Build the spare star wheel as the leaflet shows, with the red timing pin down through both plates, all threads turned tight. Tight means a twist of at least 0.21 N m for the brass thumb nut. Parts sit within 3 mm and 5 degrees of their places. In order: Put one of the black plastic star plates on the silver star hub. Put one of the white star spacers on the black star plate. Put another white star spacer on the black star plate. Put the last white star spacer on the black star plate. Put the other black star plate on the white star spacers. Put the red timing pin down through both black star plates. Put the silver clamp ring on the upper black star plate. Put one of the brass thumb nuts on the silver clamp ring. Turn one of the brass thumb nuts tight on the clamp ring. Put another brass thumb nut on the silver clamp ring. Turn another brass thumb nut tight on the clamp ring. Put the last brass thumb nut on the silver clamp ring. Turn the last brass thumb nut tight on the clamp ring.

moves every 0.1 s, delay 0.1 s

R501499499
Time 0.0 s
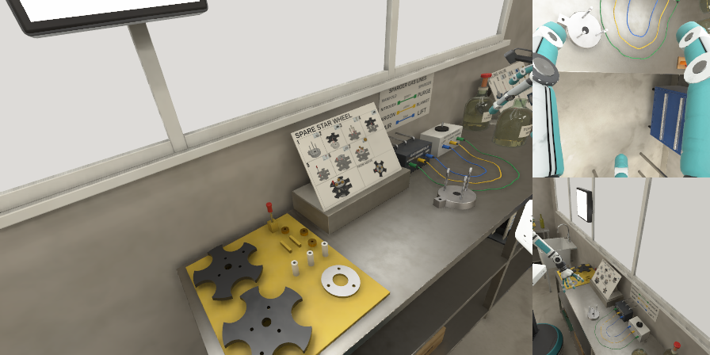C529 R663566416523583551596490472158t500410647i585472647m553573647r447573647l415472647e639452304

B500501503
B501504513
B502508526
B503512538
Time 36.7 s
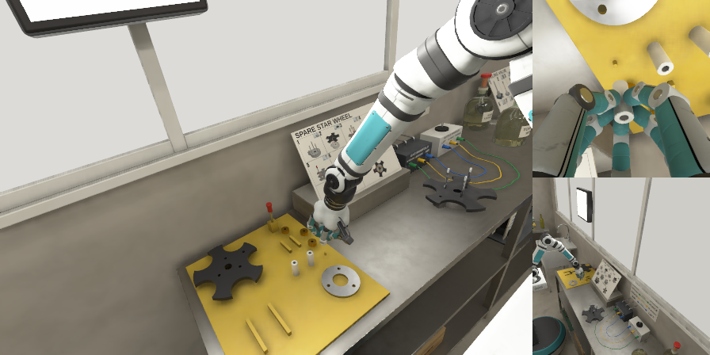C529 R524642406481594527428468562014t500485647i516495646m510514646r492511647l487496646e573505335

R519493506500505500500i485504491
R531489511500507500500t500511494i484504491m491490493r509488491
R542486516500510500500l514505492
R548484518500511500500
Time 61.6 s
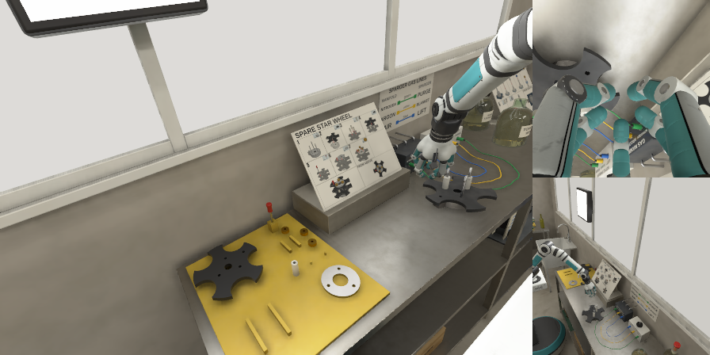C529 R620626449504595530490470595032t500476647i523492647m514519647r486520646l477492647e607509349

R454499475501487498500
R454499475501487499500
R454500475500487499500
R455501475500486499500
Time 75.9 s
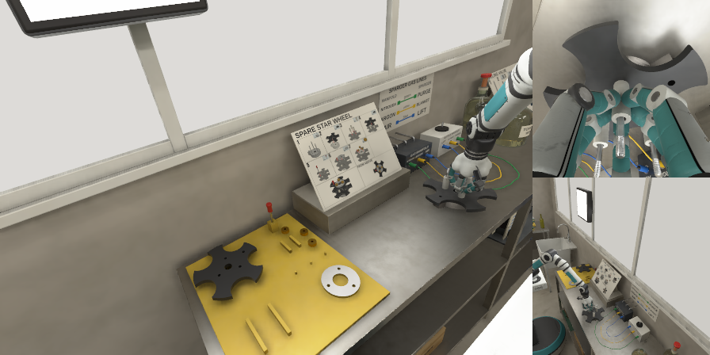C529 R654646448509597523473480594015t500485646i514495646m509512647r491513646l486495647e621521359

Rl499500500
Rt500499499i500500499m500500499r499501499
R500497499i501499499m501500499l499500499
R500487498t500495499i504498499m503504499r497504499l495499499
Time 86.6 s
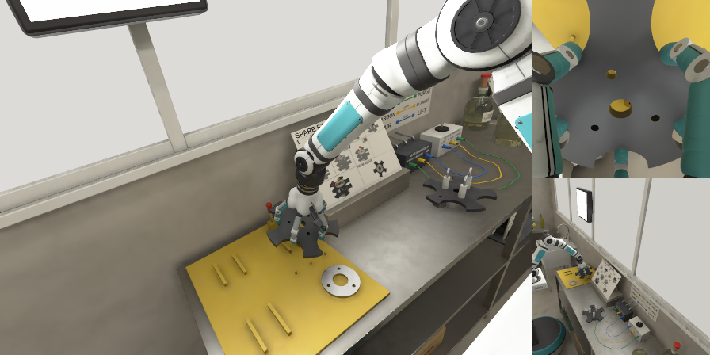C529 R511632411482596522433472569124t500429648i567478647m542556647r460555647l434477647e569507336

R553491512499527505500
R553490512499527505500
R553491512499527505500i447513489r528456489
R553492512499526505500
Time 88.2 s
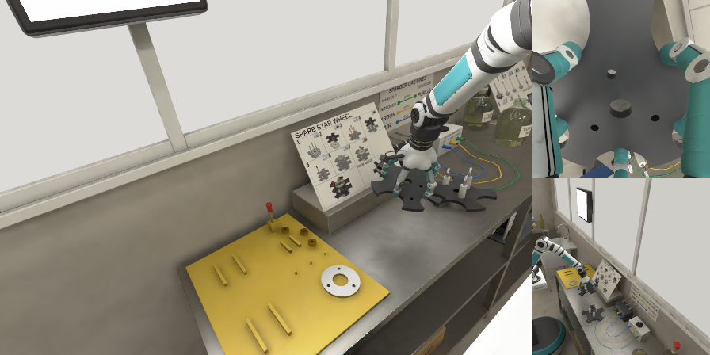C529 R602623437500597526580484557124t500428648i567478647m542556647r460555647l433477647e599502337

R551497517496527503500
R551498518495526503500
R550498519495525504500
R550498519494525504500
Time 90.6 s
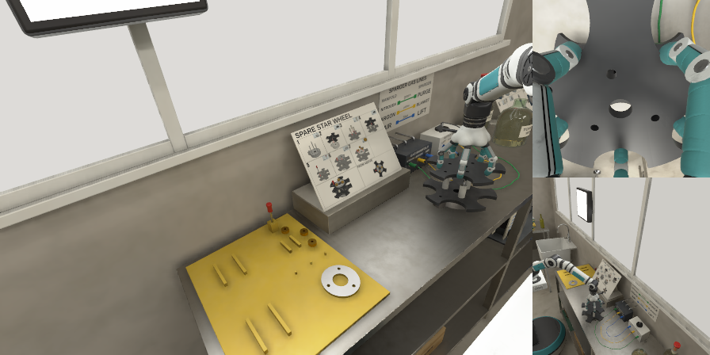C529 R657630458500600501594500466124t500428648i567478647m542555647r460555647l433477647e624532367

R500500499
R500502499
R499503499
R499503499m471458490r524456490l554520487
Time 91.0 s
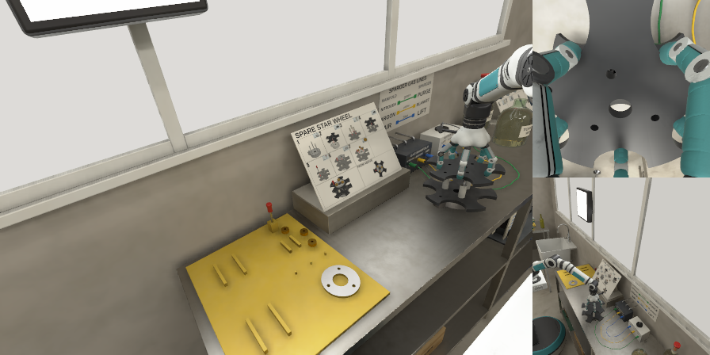C529 R657631458500600501594500465123t500428647i566477647m542555647r460555647l433477647e625533367

R500503499
R500502499
hold
hold
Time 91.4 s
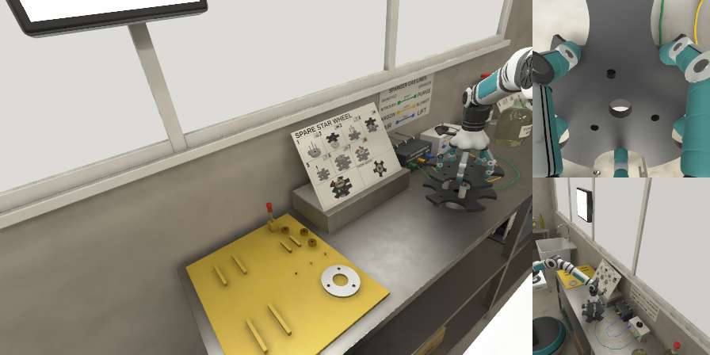C529 R657633458500600501594500465123t500428647i566477647m542555647r460555647l433476647e625534368

R499504498
R499510498499500500500
R499512498
R500509499
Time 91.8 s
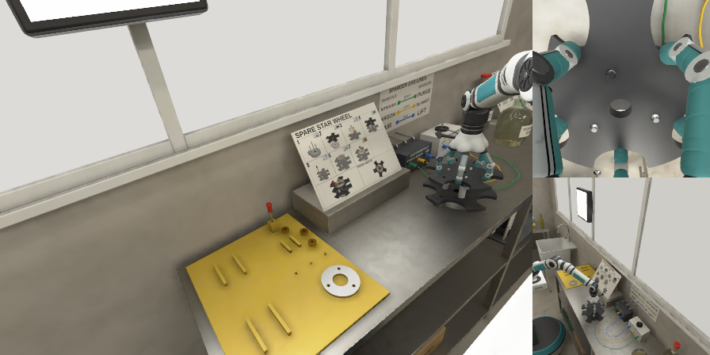C529 R657636458500600500594500465123t500428647i566477647m542555647r460555647l433476647e625535369

R500507498
R500504498
R500501499
Rt500537496m471459490r523456489
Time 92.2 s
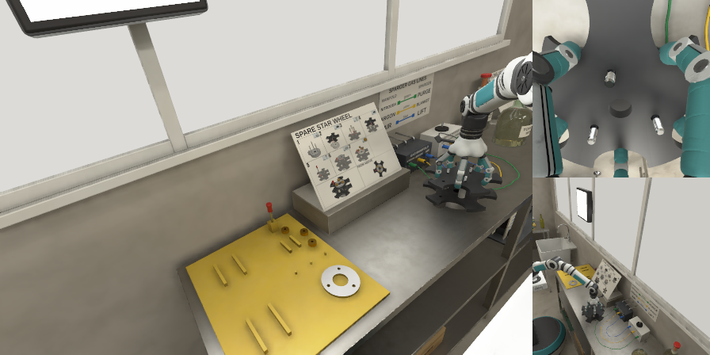C529 R657640458500600500594500465123t500428647i566477647m542555647r460555647l433476647e625537370

hold
hold
R499499498t500519501i472506499m485478499r513477499l529511499
Rt500500501i500500501m500500501r500500501l500500501
R500499499t500499500i501500500m500501500r500501500l499500500
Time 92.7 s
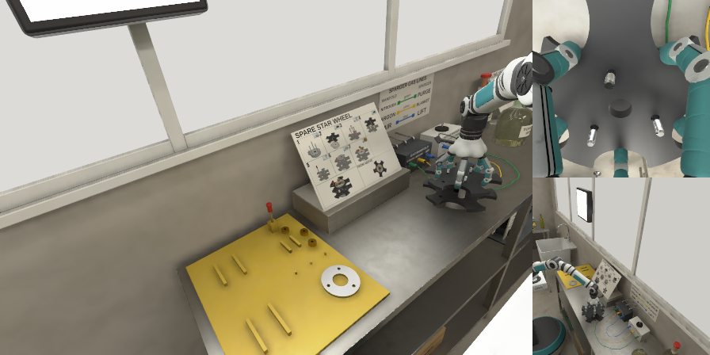C529 R657640458500600500594500465124t500427648i567477647m542555647r460555647l433476647e625537370

R500499499
Rt500500499m500500499r500500499
Ri500499500m501500500r499500500l499500500
Rt500496499i504498500m503503500r497503500l496499500
Rt500493500i508497500m504507500r495506500l492499500
Rt500494500i507498500m503506500l494499500
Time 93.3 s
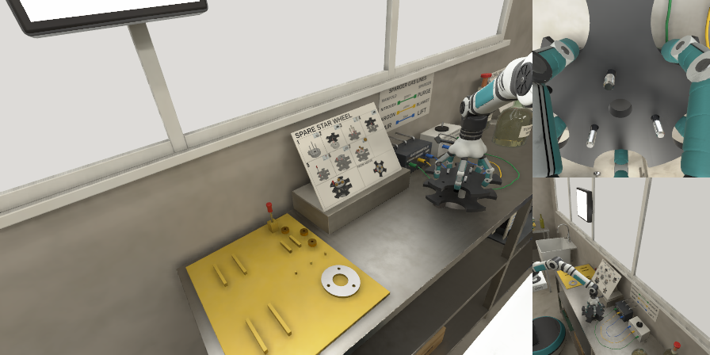C529 R657641458500600500594500465131t500425647i570476647m544558647r458558647l430475647e625537370

Rt500498500i503500500m501503500l497500500
R500497499t500508500m499500500r501500500l501501500
R500488499t500511500i495502500m496496500r503496500l505503500
R498477498501499500500t500513500i492503500m494493500r505493500l508503500
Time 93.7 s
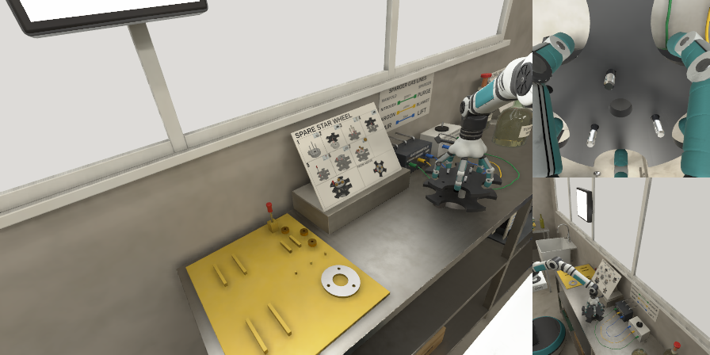C529 R657640458500600500594500465141t500421647i576475647m547563647r454563647l425475647e625537370

R493467495502497500500t500509500i490503500m494492500r506492500l510504500
R485464491503493499500i490503500m494492500r506492500l510503500
R471472486506487498500t500503500i490503500m494491500r506492500l510503500
R458483480509482497500t500503500i490503500m494491500r506492500l510503500
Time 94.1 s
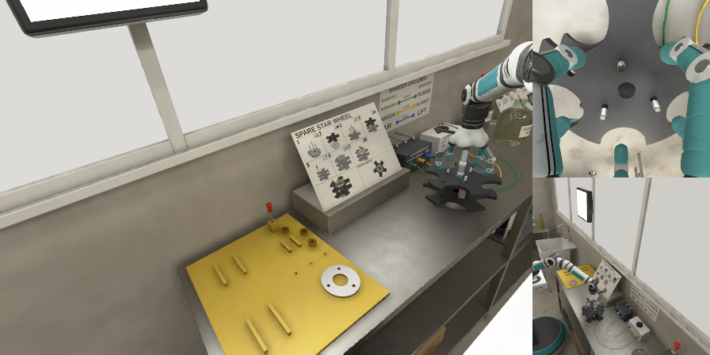C529 R652627456501600504596500473117t500434647i565479647m539554647r461554647l436479647e620524362

R451490477510479496500t500504500i490504500m494491500r506491500l511504500
R451491478509478496500t500506500i490504500m493491500r506491500l511504500
R451493480508477496500t500508500i490504500m493491500r507491500l511504500
R450493482507477496500t500508500i489504500m493491500r507491500l511504500
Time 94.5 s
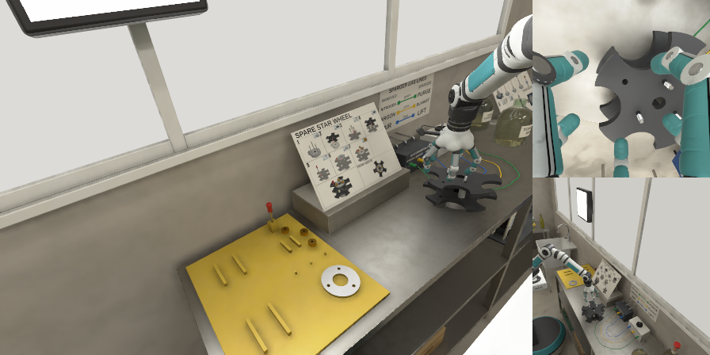C529 R634623449503598517600497500100t500438647i555482647m533545647r467545647l447483647e612511351

R449493483506476496500t500508500i489504500m493490500r507490500l511504500
R449494485505476496500t500509500i488504500m493490500r507490500l511504500
R450495487504476496500t500510499i488504499m492490499r507490499l512504499
R449495489503475496500t500511499i488504499m493490499r507490499l512503499
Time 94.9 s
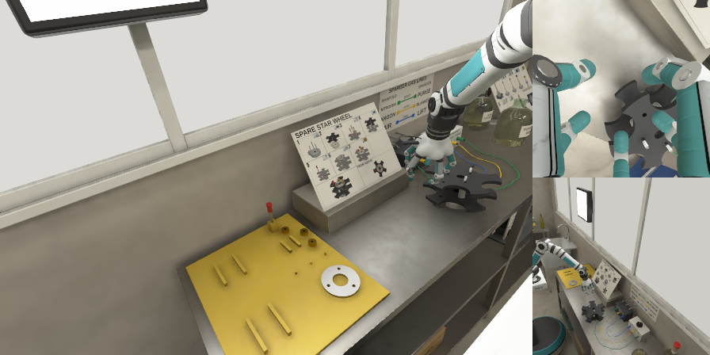C529 R609620441501596528591487539072t500450647i541487647m524533647r476533647l460488647e602502339

R449495490503475496500t500512500i488503500m493490500r507490500l512503500
R449495490503475496500t500511500i488503500m494491500r507491500l511503500
R448496491502475496500t500511500i495501500m497496500r503496500l504502500
R448497492502475496500t500511500i495502500m497497500r503497500l504502500
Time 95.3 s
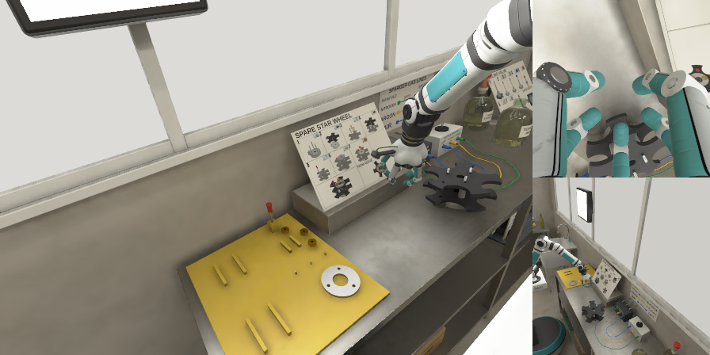C529 R590619438497595532573480565049t500462646i529490647m517524647r483524647l472491647e597500335

R448498494502475496500i499501499m499499499r501499499l501500499
R449498495503476496500t500506497i486505494m492489494r508489494l514504494
R449498495503476496500t500501500i498501500m499499500r501499500l501500500
R448499495502476496500t500502501i500500501
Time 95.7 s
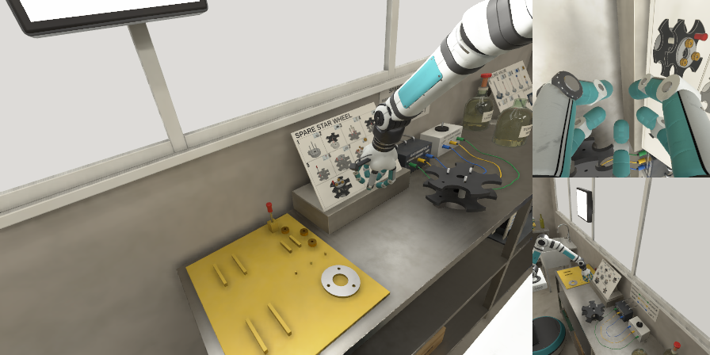C529 R564618435491594533538472588030t500473645i521493644m512517644r488517644l480493644e589500333

R448500497502476496500t500508497i492502496m495493496r505493496l507503496
R448500499502476496500t500499501i503499501m502502501r498502501l497499501
R448500499502476496500t500500501
R448501500503476496500
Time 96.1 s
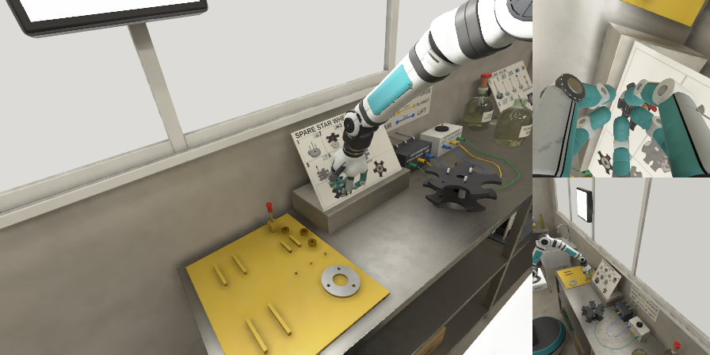C529 R543618434487594532507468595022t500478644i517494643m510514643r490514643l483494643e584502336

R449502502503477496500
R449502504503478497500
R449502506504478497500
R449503507504479496500
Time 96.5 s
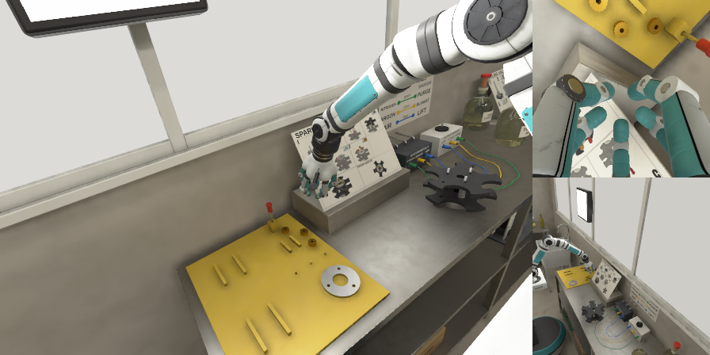C529 R517619435481593530468465588033t500475647i524492646m514519646r486520646l476492646e572509342

R450503507505479496500
R451503508505480497500
R456503508504483498500
R463502507504486498500
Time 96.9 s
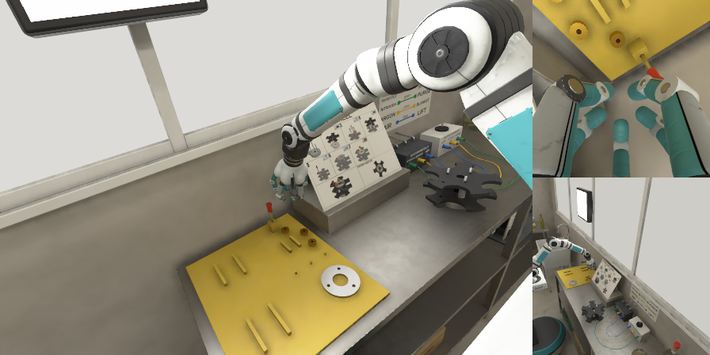C529 R497621438478593530444463574033t500475647i524492646m514520646r486520646l476492646e564515346

R474501505503489499500
R484500504502493500500
R494500502501497500500
hold
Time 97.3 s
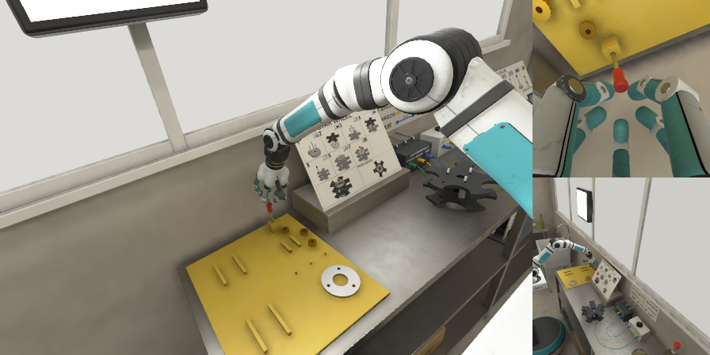C529 R484622441476592530431462562033t500475647i524492646m514520646r486520646l476492646e558522349

hold
hold
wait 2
R503499501
hold
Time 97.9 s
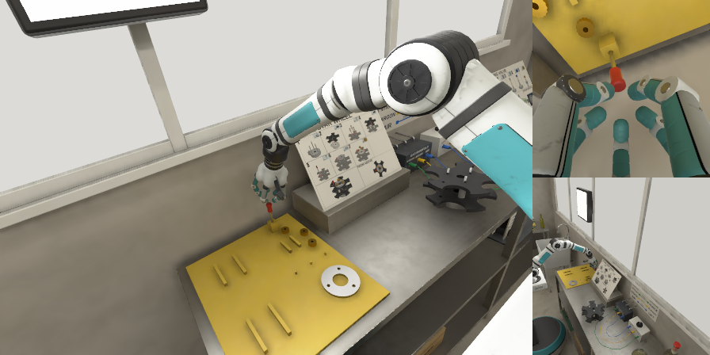C529 R484622441476592530431461561033t500475647i524492646m515520646r486520646l476492646e558522349

R503499500
hold
hold
R499505503
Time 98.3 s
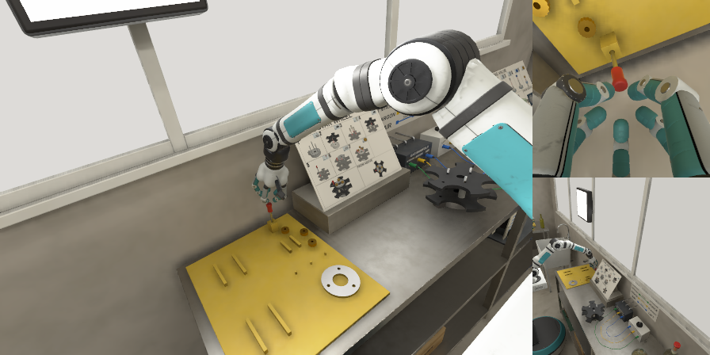C529 R485622441476592530431461561033t500475647i524492646m514520646r486520646l476492646e558522349

R497512505
R496520507
R496522507
R498521505
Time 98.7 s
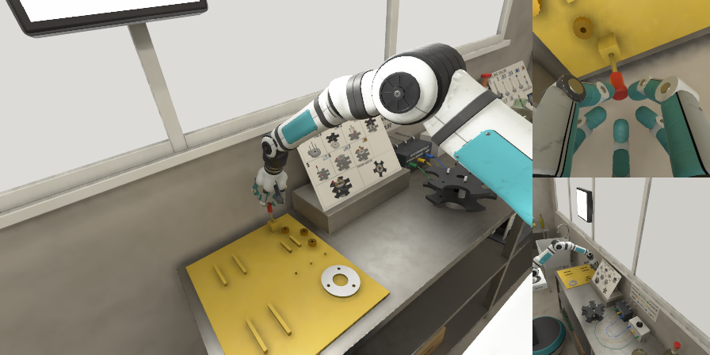C529 R483629444476592530431462561033t500475647i524492646m515520646r486520646l476492646e556526352

R500517502
R502513500
R502509499
R502506499
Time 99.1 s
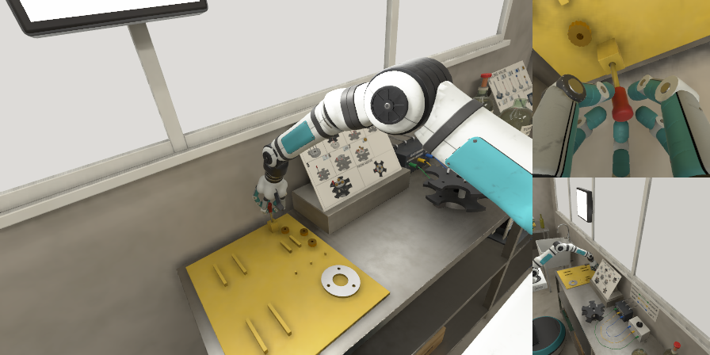C529 R482636445476592530431461561033t500475647i524492646m514520646r486520646l476492646e554531355

hold
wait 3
Rt500503499i499500500m499499500r501499500l501500500
Rt500506499i496501500m497497500r503496500l504501500
Rt500506500
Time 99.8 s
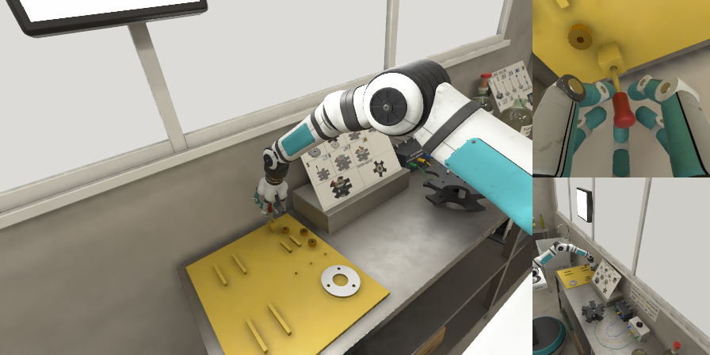C529 R482637445476592530431461561033t500475647i524492646m514520646r486520646l476492646e554531355

Ri495502500m497496500r503496500l504502500
Rt500504500i495502500m497496500r503496500l504502500
Rt500505500i495502500m497496500r503496500l504502500
Rt500505500i495502500m497496500r503496500l504501500
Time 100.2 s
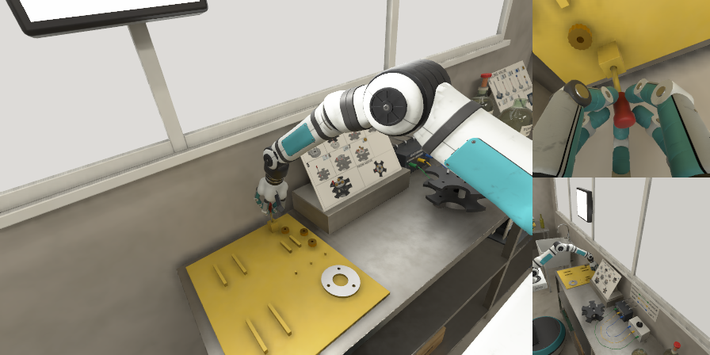C529 R482637445476592530431461561021t500482647i518494647m511515647r489515647l481494646e554531355

Rt500501500i495502500m497496500r503496500l505501500
Rt500499499i499500499m500500499r500500499l505501500
R501499500t500499499i500500499l505501500
Rl503501500
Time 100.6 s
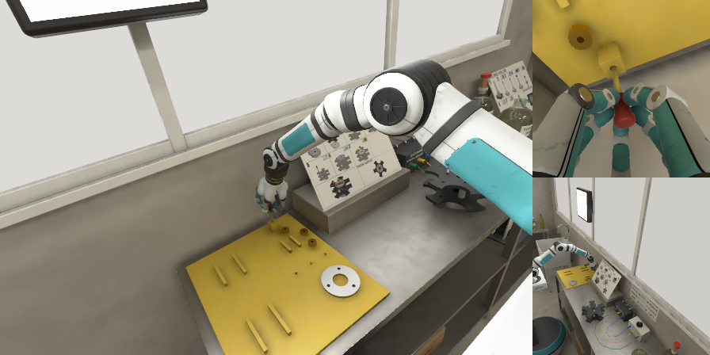C529 R482637444476592530431461561018t500483647i516495648m510514648r490513648l485495647e554531355

Rt500505498i492503497m495493497r506493497l505502497
Rt500509496i487504494m492488494r508489494l509503493
Ri486504494m492488494r508489494l510503493
R501497500
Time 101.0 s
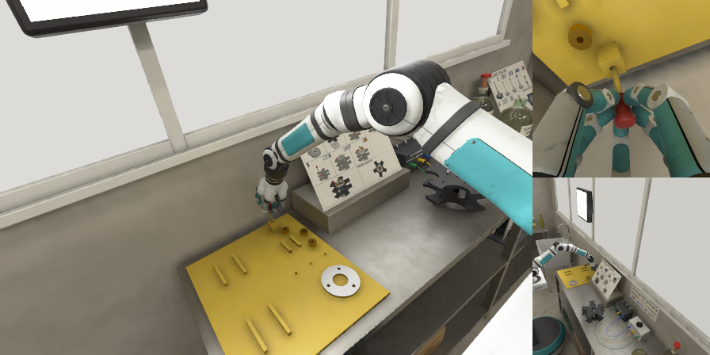C529 R482638445476592530431462561016t500484646i515495647m509513647r491512647l487495647e554531355

R501491500m493490494r508491494
R501484500
R502475499i488504493l509504495
R502470500
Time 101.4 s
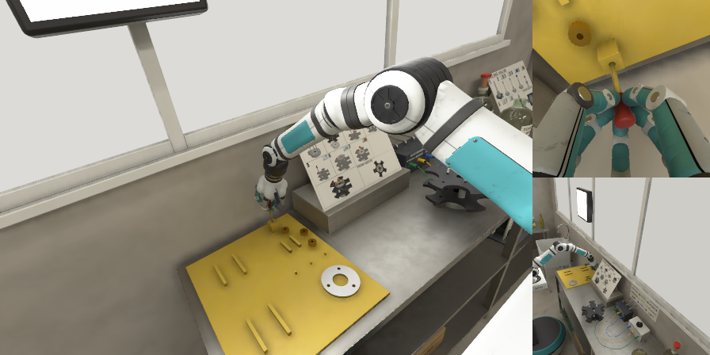C529 R482634445476592530431462561015t500484646i515495647m509513647r491511647l487495646e554530354

R501473500
R501482500t500509495i486505491m492488492r509489492l511504493
R501491499t500510494i484505490m491487491r510488491l513505492
Rt500511495i483505490
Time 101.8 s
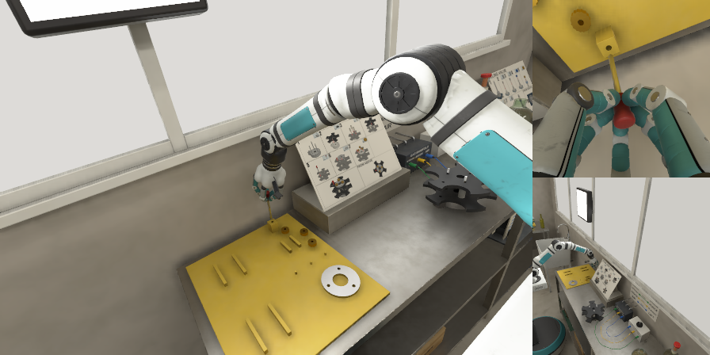C529 R482624445476592530431461561014t500484646i515495647m509513647r491511646l487495646e556526352

Rr510488491
hold
R503498499
R511496497500502500500
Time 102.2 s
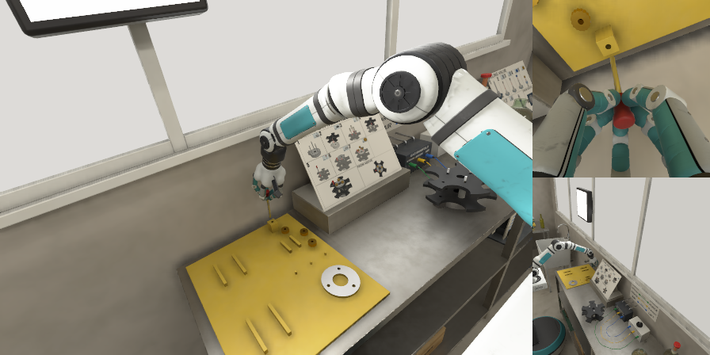C529 R482624444476592530431462561014t500485647i514495647m509512646r491511646l487495646e556526352

R522492494500503500500
R535488490499504500500
R544485488499505499500t500507495i488503493m494491494r507491494l508503495
R549484488499506499500t500508495i487504492m493490494r508491494l509503495
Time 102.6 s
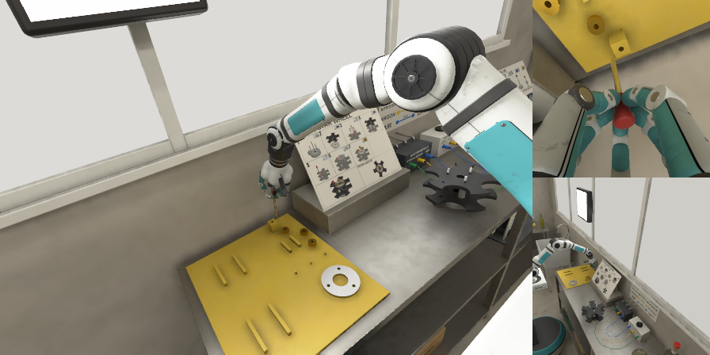C529 R491621442477592531433462564014t500485647i514495647m509512646r491511646l487495646e561519349

R550485488499506499500t500509495i485504492m492489493r509490493l510503495
R551486490498506499500t500511494i484505490m491488492r510488492l512504493
R551487491498507499500i483505490m491487491r510488491l513504493
R551488493499508499500
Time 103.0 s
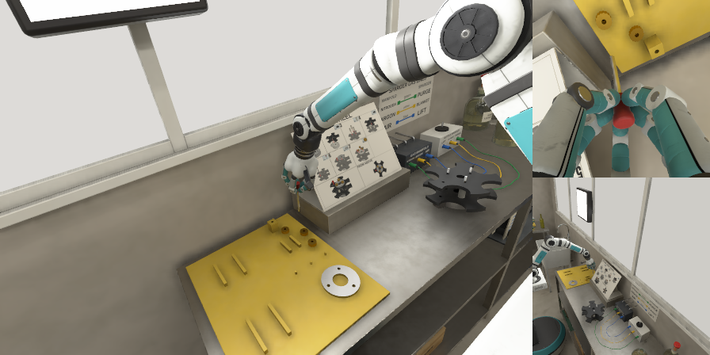C529 R512615437481593532439463570014t500484646i514495647m508512646r491511646l487495646e572509341

R551488494499508499500
R552489496499508500500
R552490498499509500500
R552491499499510499500t499508496i487504493m494491495r507492495l508503496
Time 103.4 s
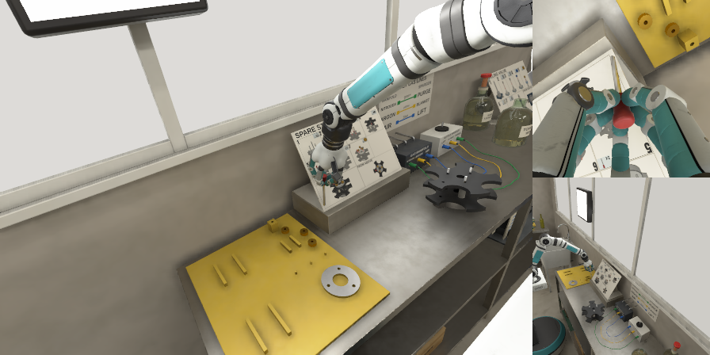C529 R534610435485593532448465577013t500484646i514495647m509512646r491510646l487495646e582502334

R552492500499510499500t499509496i486504492m493490494r508491494l509503495
R552493501499510500500t499510495i484504491m492489493r509489493l511504494
R553493502499510500500t499511494i483505490m491488492r510488492l512504493
R553494503500510499500t499511494r510488491
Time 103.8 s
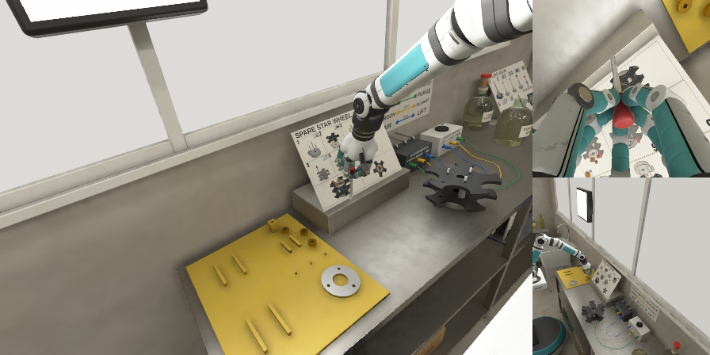C529 R556607435489594533460466585014t500484647i514495647m509512646r491511646l487495646e589499329

R552495504500510499500t499512494
R552496505499510500500t499511494
R552496506499511500500t499510495i485504491m493489493r509490493l510504495
R552497507500511499500t499508495i487503492m494491494r507492494l507503496
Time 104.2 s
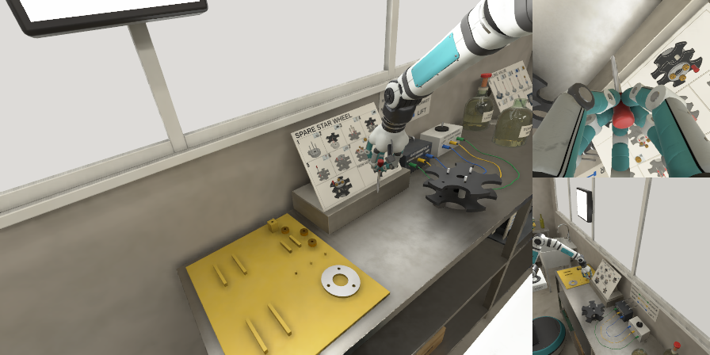C529 R579605437494594533473466590013t500484647i514495647m508512646r491510646l487495646e595497328

R551498508500510499500t499509495i486504492r508491493l508503495
R551499510500510500500t499508496r507492494l508503496
R551500512500510500500t499509495r508491493l508503495
R550502514500510500500
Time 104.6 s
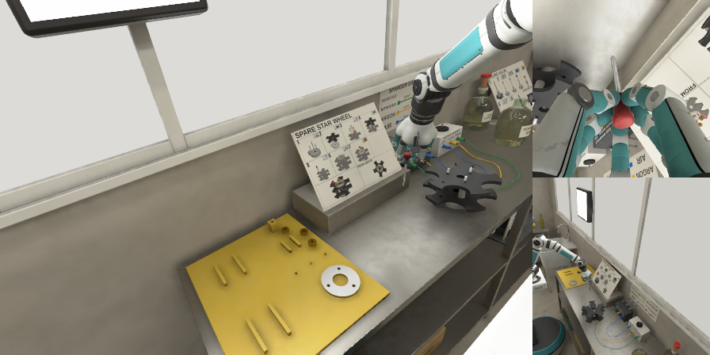C529 R604605442500594533489467594014t500484647i514494647m509512646r491511646l486495647e601499332

R549502515500510500500t499510495i485504492m493490494r508490493l509503495
R548504517501509500500t499510495
R546506518501508499500t499510495i484504491m493489493r509490493l510503495
R539509515500507499500t499511494i484504490m492489492r509489492
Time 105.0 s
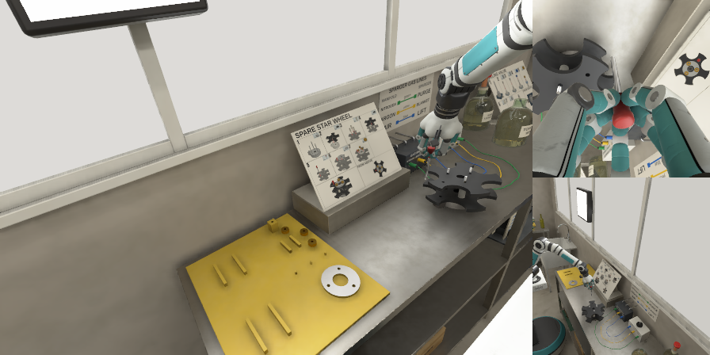C529 R623606448504594533501467594014t500484647i514494647m509512646r491510646l487495646e606502337

R529511511500506500500t499512493i482505489m491488491r510488491l512504493
R517512506t499512493
R507510502t499512493m492488492
R502505499t499512493
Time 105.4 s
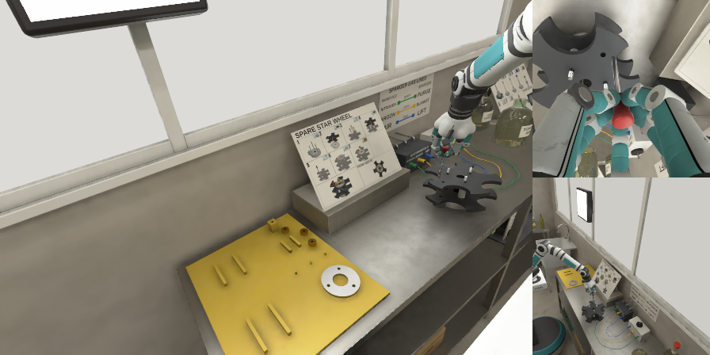C529 R636612454506594532508467594013t500484646i514494647m508512646r491510646l487495646e611507345

Rt499512493
Rt499511494
R500498499500501500500t499511494l512503494
Rt499512494
